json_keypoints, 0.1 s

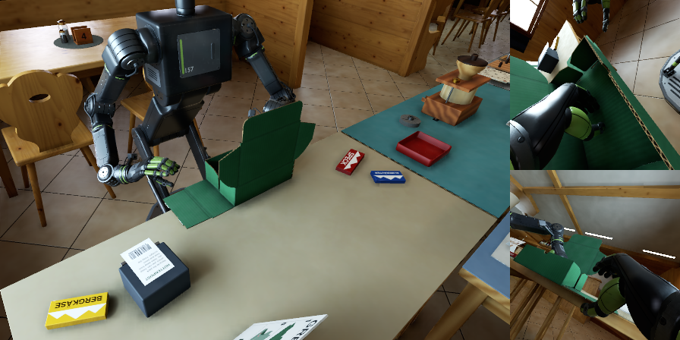R 269 -233 814, 72 61 -33, 30 15 94, 71, tips 15 4 124, 21 89 126, 4 90 125, -12 90 121, -27 92 108. L 403 12 800, 18 9 -98, -3 100 8, 27, tips 15 -25 124, 21 -67 125, 4 -68 125, -13 -69 122, -28 -71 109. Base. Camera 1067 -601 1517, -58 53 -62, 64 77 6
{"right": {"points": [183.3, -306.8, 853.8, 255.5, -239.9, 771.5, 282.9, -226.1, 856.7], "thumb": [15.2, 3.9, 124.2], "index": [21.4, 89.4, 125.8], "middle": [3.8, 89.5, 125.1], "ring": [-12.5, 90.1, 121.3], "little": [-27.5, 91.6, 108.4]}, "left": {"points": [380.8, 1.7, 917.5, 402.0, 35.6, 801.9, 403.1, -11.7, 798.0], "thumb": [14.7, -25.4, 124.5], "index": [20.7, -67.5, 124.6], "middle": [3.6, -68.2, 125.0], "ring": [-12.8, -69.1, 121.7], "little": [-27.8, -70.9, 109.5]}, "base": [0.0, 0.0, 0.000]}

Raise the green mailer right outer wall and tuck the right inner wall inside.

{"right": {"points": [179.1, -325.1, 794.1, 264.4, -258.8, 725.0, 281.7, -250.5, 813.0], "thumb": [15.2, 4.0, 124.2], "index": [21.3, 89.6, 125.8], "middle": [3.6, 90.2, 125.0], "ring": [-12.7, 90.5, 121.1], "little": [-27.5, 91.7, 108.4]}, "left": {"points": [380.6, 1.4, 909.5, 401.1, 40.2, 794.7, 402.4, -12.7, 789.3], "thumb": [14.3, -25.1, 123.8], "index": [22.7, -79.4, 126.7], "middle": [3.6, -68.4, 124.5], "little": [-27.7, -70.3, 109.5]}}
